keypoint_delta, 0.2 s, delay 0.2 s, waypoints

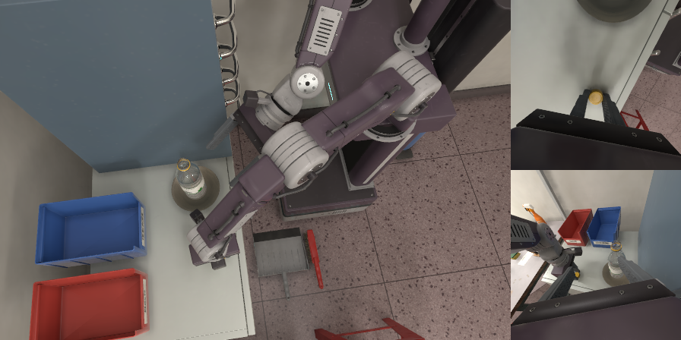R -65 740 295, -65 63 -43, -53 3 85, 96. L -89 974 118, 0 100 0, 96 0 28, 30. Camera 989, 1 94 35, 100 -1 0

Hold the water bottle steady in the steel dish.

R483521488463491517493485533 L491449508491499492508499509
